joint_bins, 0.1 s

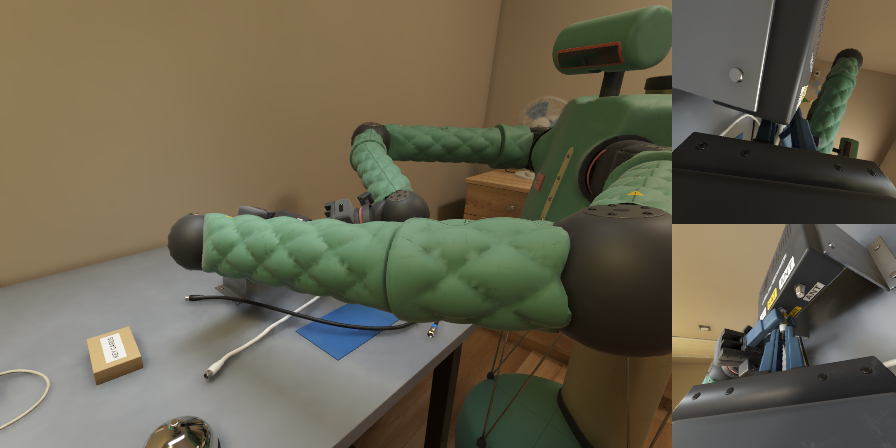R joints 93 -6 -98 99 -158 105 162, 729 322 126, 95 -9 -31, -31 -52 -80, 6. L joints 93 59 -102 87 -14 84 -11, 763 312 121, -40 -88 -28, -17 -22 96, 19. Torso joints 502. Camera 581 975 383, 11 -94 -32, -99 -12 2

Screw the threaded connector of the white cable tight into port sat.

128 128 128 128 128 128 128 0 126 128 129 127 133 130 128 0 128
